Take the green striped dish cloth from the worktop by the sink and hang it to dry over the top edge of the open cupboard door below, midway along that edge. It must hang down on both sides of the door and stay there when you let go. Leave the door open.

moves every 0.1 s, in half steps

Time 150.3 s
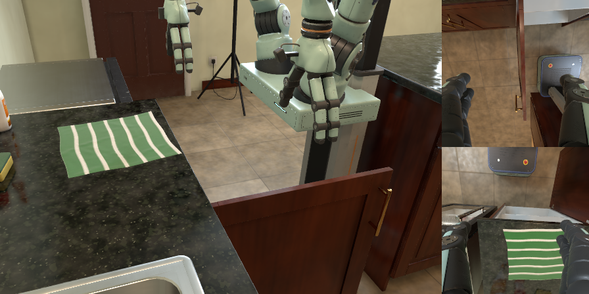C530 R471587548500600500533500406152t500408677i515590678m485590678e509494625 L552587446500600500467500594152t500592677i515409678m485409678e604484510

hold
L491502504500498500500t500496500i500504500m500504500
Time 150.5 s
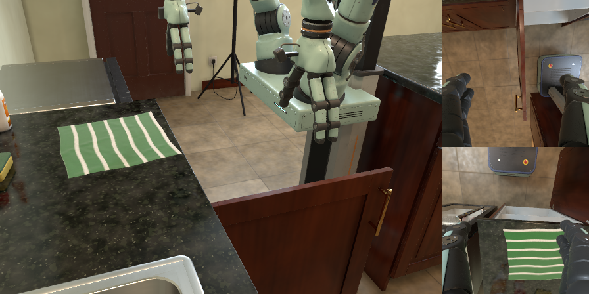C530 R471587548500600500533500406152t500408677i515590678m485590678e509494625 L552587446500600500467500594152t500592677i515409678m485409678e604484510

L475506513500492500500t500493500i500508500m500508500
L453514522500486500500t500490500i500510500m500510500
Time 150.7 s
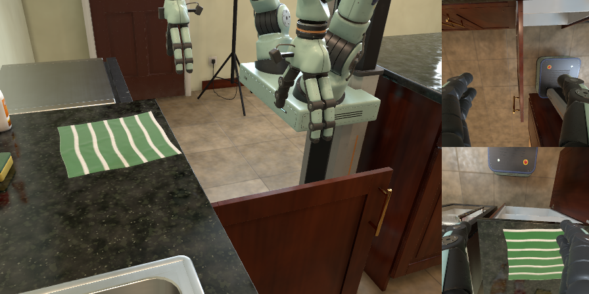C530 R471587548500600500533500406152t500408677i515590678m485590678e509494625 L548588448500600500463500593148t500586677i515416678m485416678e604485509

L433518531500482500500t500490500i500510500m500510500
L417522540500478500500t500491500i500510500m500510500
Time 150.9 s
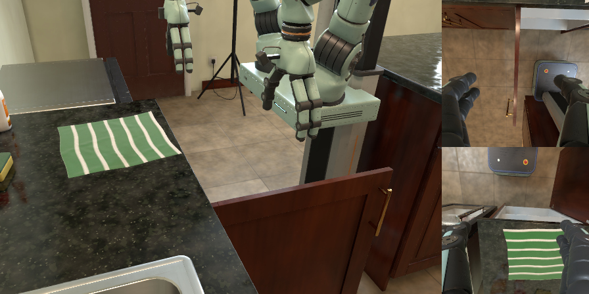C530 R471587548500600500533500406152t500408677i515590678m485590678e509494625 L543589450500600500458500591138t500581677i515421678m485421678e601485507

L408526544500476500500t500493500i500510500m500510500
L406526545500474500500t500494500i500511500m500511500
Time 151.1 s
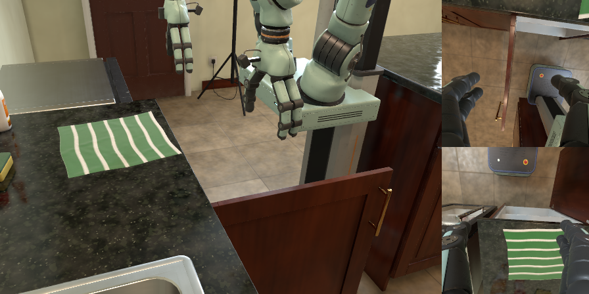C530 R471587548500600500533500406152t500408677i515590678m485590678e509494625 L530593456501600500448500585124t500575677i515428678m485428678e597486504

L404526546501474502500t500494500i500511500m500511500
L404526546499474503500t500493500i500511500m500511500
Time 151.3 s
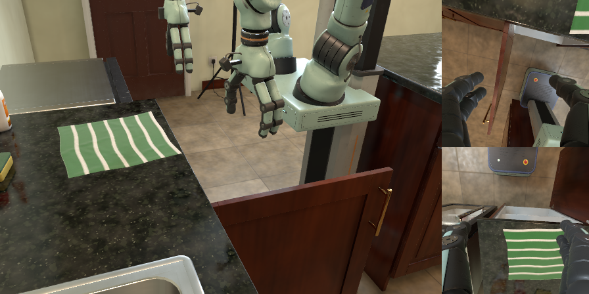C530 R471587548500600500533500406152t500408677i515590678m485590678e509494625 L520596461501600500440500580114t500571677i515435678m485435678e591488501

L404526546498474501500t500493500i500511500m500511500
L404526546500474500500t500492500i500511500m500511500
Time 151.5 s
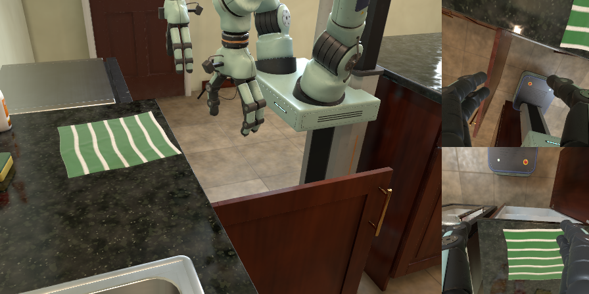C530 R471587548500600500533500406152t500408677i515590678m485590678e509494625 L513598464501600500434501575106t500568677i515440678m485440678e585490499

L404526546501474502500t500492500i500511500m500511500
L406526545499474503500t500491500i500511500m500512500
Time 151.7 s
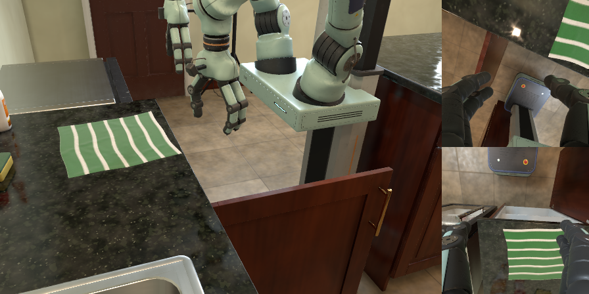C530 R471587548500600500533500406152t500408677i515590678m485590678e509494625 L502601469501600500427501568094t500563677i515447678m485447678e577492497

L406526545499474503500t500491500i500512500m500512500
L404526546501474502500t500491500i500511500m500511500
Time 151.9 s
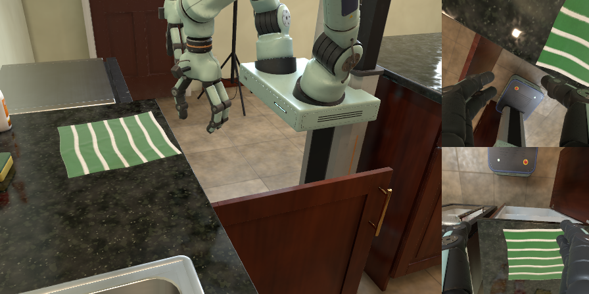C530 R471587548500600500533500406152t500408677i515590678m485590678e509494625 L492603474501600500421501561082t500558677i515454678m485454678e569495496

L404526546501472502500t500491500i500505500m500505500
L408526544499472503500t500491500i500504500m500504500
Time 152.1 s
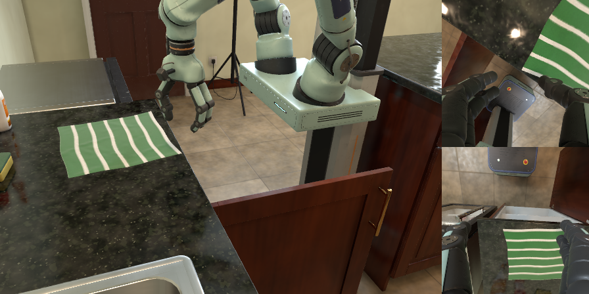C530 R471587548500600500533500406152t500408677i515590678m485590678e509494625 L480607480501600500413500550070t500551677i515459678m485459678e560498496

L413526542498472501500t500490500
L424532537500474500500t500499500i500501500m500501500e434536504
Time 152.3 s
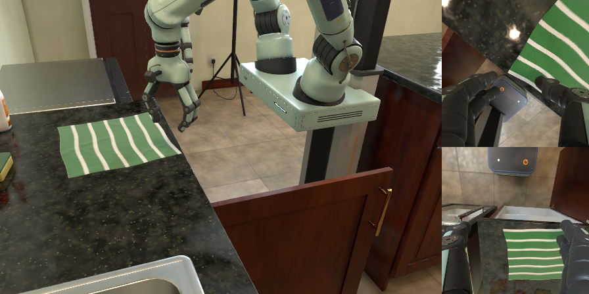C530 R471587548500600500533500406152t500408677i515590678m485590678e509494625 L471610484501600500409501541063t500545677i515460678m485461678e551502497

L438538529501480502500t500493499i500507499m500507499
L454552520499488503500t500498500i500501500m500501500
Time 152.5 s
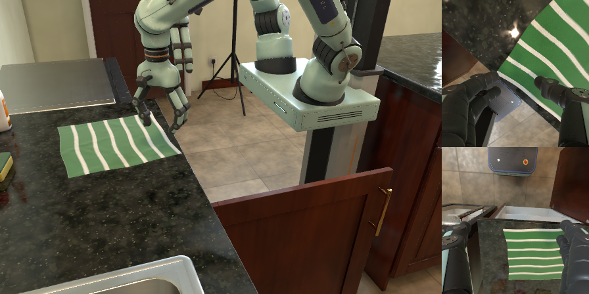C530 R471587548500600500533500406152t500408677i515590678m485590678e509494625 L466613487501600500407501536062t500546677i515461678m485462678e545506497

L466564517t500495500
L479564511t500497500i500498500
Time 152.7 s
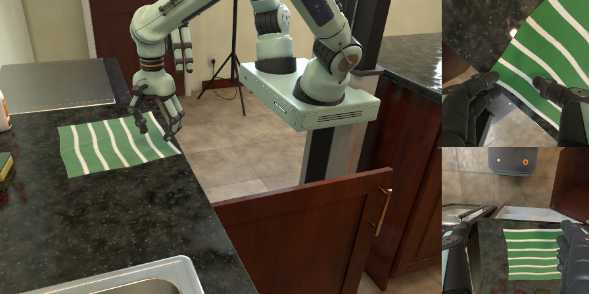C530 R471587548500600500533500406152t500408677i515590678m485590678e509494625 L461622489501600500406501534057t500542677i515462678m485463678e540510497

L491550504
L498530501
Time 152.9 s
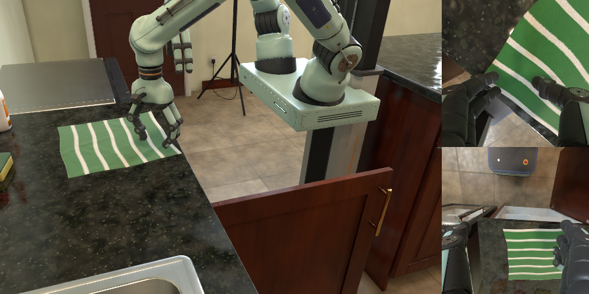C530 R471587548500600500533500406152t500408677i515590678m485590678e509494625 L461626489501600500406501534056t500540677i515462678m485462678e537512497

hold
L500502500
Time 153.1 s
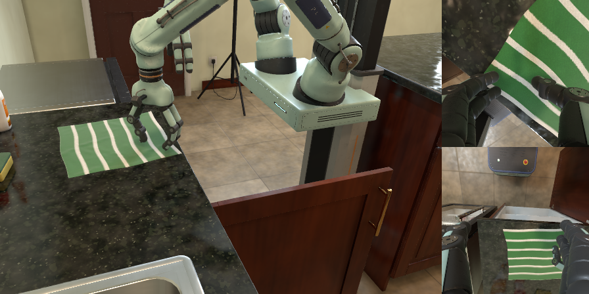C530 R471587548500600500533500406152t500408677i515590678m485590678e509494625 L460627489500600500406500534056t500540677i515462678m485462678e537513497

hold
L502500499
hold
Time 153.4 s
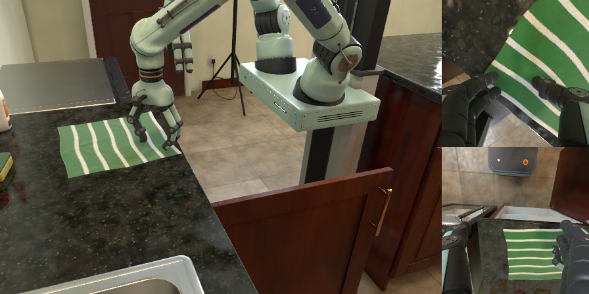C530 R471587548500600500533500406152t500408677i515590678m485590678e509494625 L461627489500600500406500534056t500540677i515462678m485462678e537513497

L500504500
L500510500
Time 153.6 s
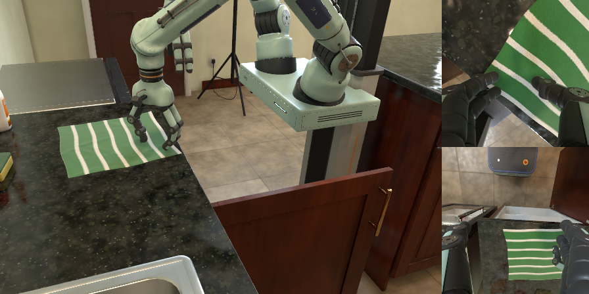C530 R471587548500600500533500406152t500408677i515590678m485590678e509494625 L461627489500600500406500534056t500540677i515462678m485462678e537513497

L500512500
L500512500
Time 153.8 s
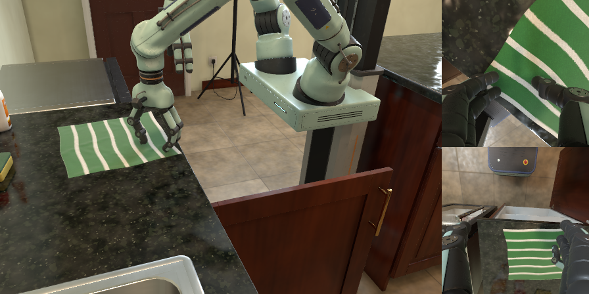C530 R471587548500600500533500406152t500408677i515590678m485590678e509494625 L461629489500600500406500534056t500540677i515462678m485462678e536514497

L500512500
L500512500
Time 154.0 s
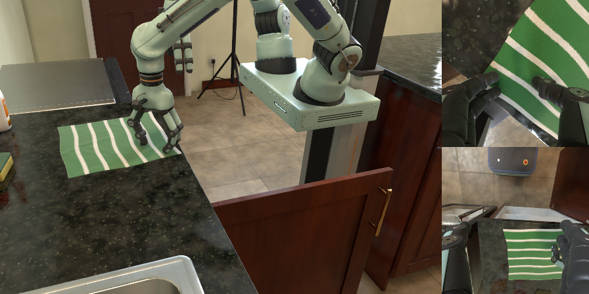C530 R471587548500600500533500406152t500408677i515590678m485590678e509494625 L461630489500600500406500534056t500540677i515462678m485462678e536514497

L500500500
hold
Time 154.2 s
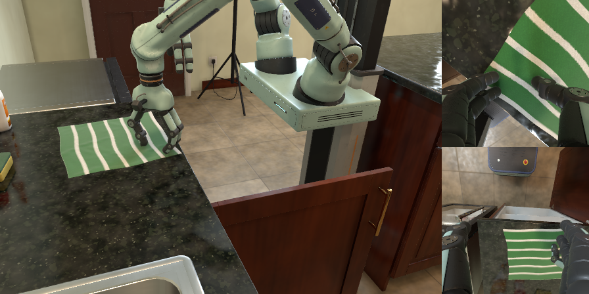C530 R471587548500600500533500406152t500408677i515590678m485590678e509494625 L461630489501600500406501534056t500540677i515462678m485462678e535514497

Lm500499500
hold
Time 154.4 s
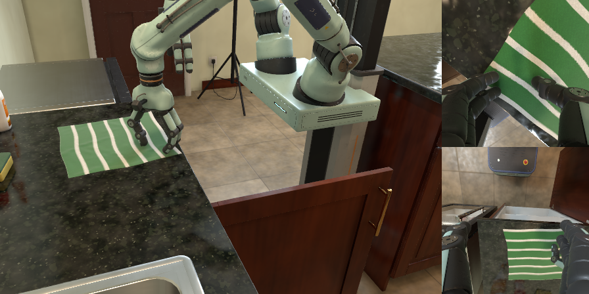C530 R471587548500600500533500406152t500408677i515590678m485590678e509494625 L461630489500600500406500534056t500540677i515462678m485462678e536514497

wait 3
Lt500496500i500504500m500504500
L500502500t500495500i500505500m500505500
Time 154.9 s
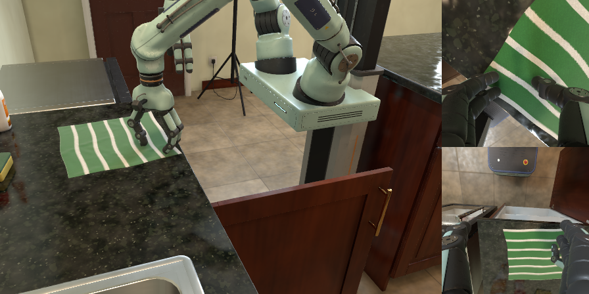C530 R471587548500600500533500406152t500408677i515590678m485590678e509494625 L461630489500600500406500534055t500539677i515462678m485462678e536514497

L500504500t500495500
Lt500495500i500505500m500505500
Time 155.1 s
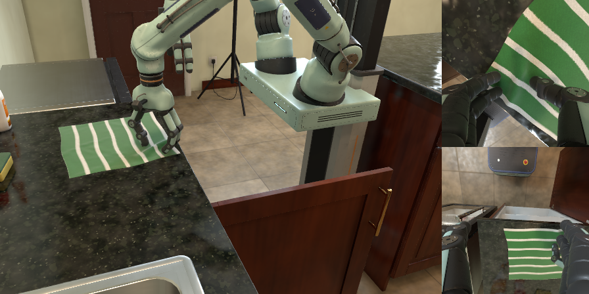C530 R471587548500600500533500406152t500408677i515590678m485590678e509494625 L461630489500600500406500534049t500537677i515465678m485465678e536514497

L500506500t500494500i500505500m500505500
Lt500494500
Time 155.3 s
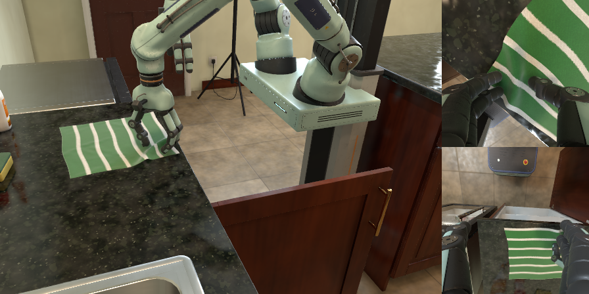C530 R471587548500600500533500406152t500408677i515590678m485590678e509494625 L461630489500600500406500534043t500533677i515468678m485468678e536514497

Lt500494500i500504500m500505500
Lt500494499i500504500m500504500
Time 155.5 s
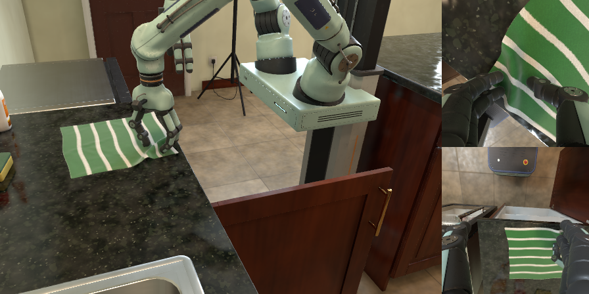C530 R471587548500600500533500406152t500408677i515590678m485590678e509494625 L460630489500600500406500534038t500530677i515470678m485470678e536514497

Lt500494499i500504500m500504500
Lt500494500i500504501m500504501
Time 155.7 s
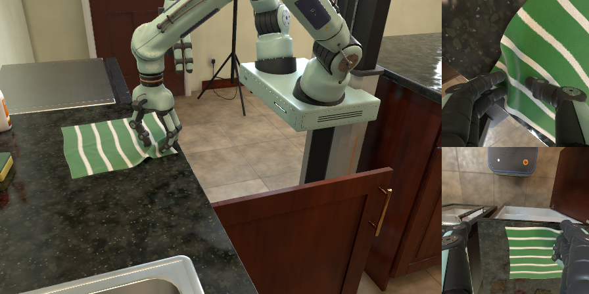C530 R471587548500600500533500406152t500408677i515590678m485590678e509494625 L461630489500600500406500534032t500527676i515473678m485473678e536514497

Li500504500m500504500
Lt500496500i500504500m500504500
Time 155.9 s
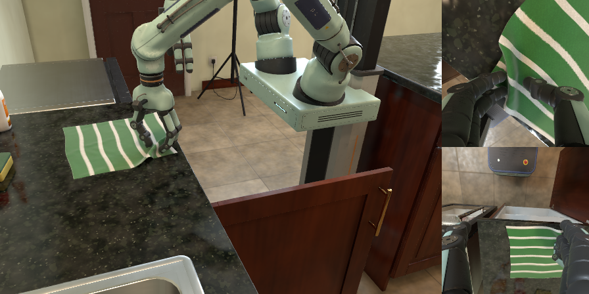C530 R471587548500600500533500406152t500408677i515590678m485590678e509494625 L461630489500600500406500534027t500524677i515475678m485475678e536514497

Lt500495500i500505500m500505500
Lt500495500
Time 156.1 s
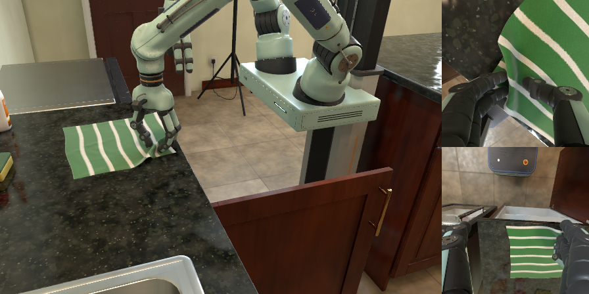C530 R471587548500600500533500406152t500408677i515590678m485590678e509494625 L460630489500600500406500534024t500523677i515477678m485476678e536514497

Lt500495500i500504500m500504500
Lt500495500i500504500m500504500
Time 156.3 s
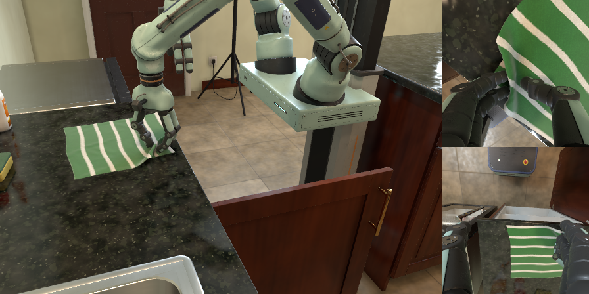C530 R471587548500600500533500406152t500408677i515590678m485590678e509494625 L460630489500600500406500534017t500520677i515480678m485480678e536514497

Lt500495500i500504500m500504500
Lt500495500i500504500m500504500
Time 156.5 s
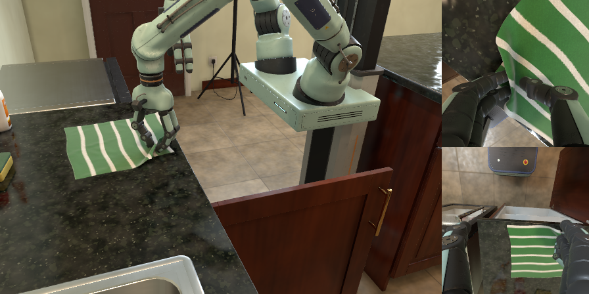C530 R471587548500600500533500406152t500408677i515590678m485590678e509494625 L460630489500600500406500534014t500518677i515482678m485481678e536514497

Lt500495500i500504501m500504501
Lt500495500i500504501m500504501
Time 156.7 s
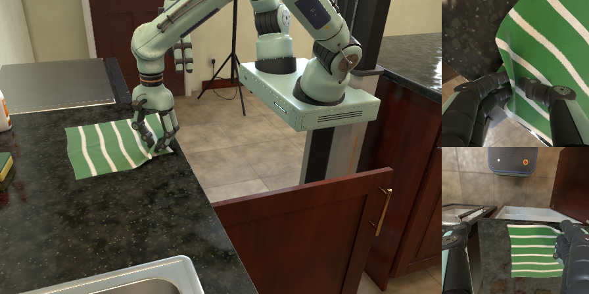C530 R471587548500600500533500406152t500408677i515590678m485590678e509494625 L460630489500600500406500534008t500515677i515484678m485484678e536514497

Lt500495500i500504500m500504500
Lt500495500i500505500m500505500
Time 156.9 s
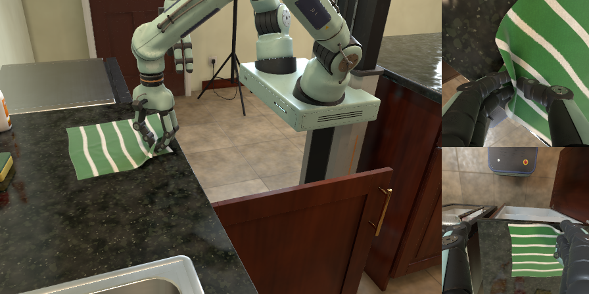C530 R471587548500600500533500406152t500408677i515590678m485590678e509494625 L461630489500600500406500534002t500512677i515487678m485487678e536514496

Lt500495500i500505500m500505500
Lt500495500i500505500m500505500
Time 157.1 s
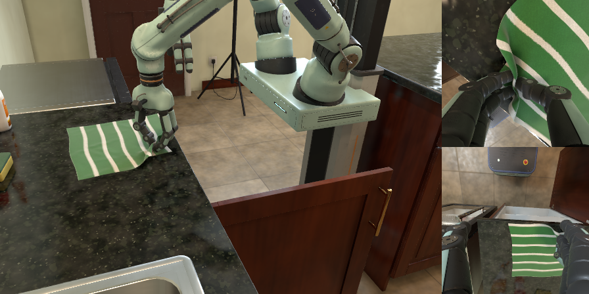C530 R471587548500600500533500406152t500408677i515590678m485590678e509494625 L460630489500600500406500534000t500509677i515490678m485490678e536514497

Lt500495500i500505500m500505500
Lt500498500i500506500m500506500
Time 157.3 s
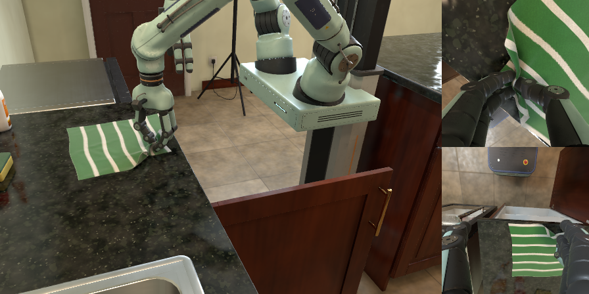C530 R471587548500600500533500406152t500408677i515590678m485590678e509494625 L460630489500600500406500534000t500509678i515491679m485491679e536514497

Lt500498499i500507499m500507499
Lt500491496i500507497m500506497
L500508500t500480490i500514493m500513493
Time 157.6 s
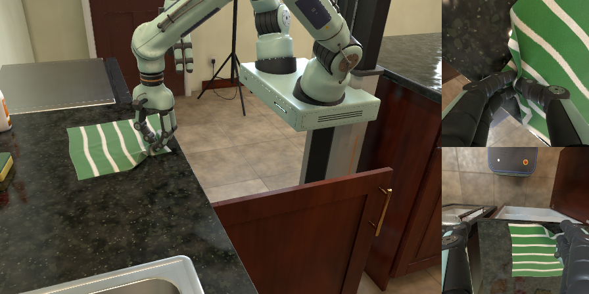C530 R471587548500600500533500406152t500408677i515590678m485590678e509494625 L461630489500600500406500534000t500510678i515493679m485493679e536514497

Lt500471485i500520490m500520490
L502506499t500470484i500522489m500521490
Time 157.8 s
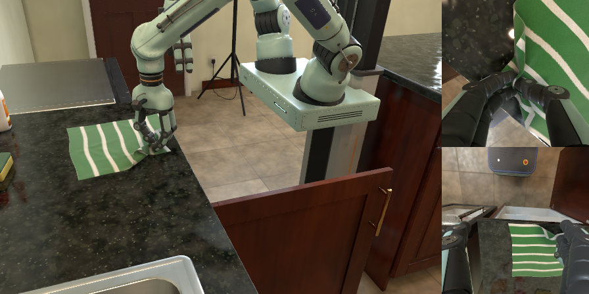C530 R471587548500600500533500406152t500408677i515590678m485590678e509494625 L460630489500600500406500534000t500509677i515493679m485493678e536514497

Lm500521490
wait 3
L506486499500504500500
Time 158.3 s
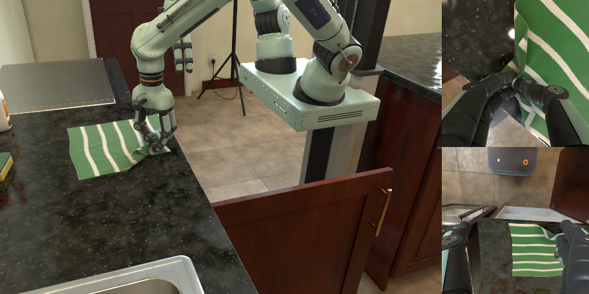C530 R471587548500600500533500406152t500408677i515590678m485590678e509494625 L460630489500600500406500534000t500508677i515493679m485493678e536514497

L513468501500510500500
L518440501500516500500
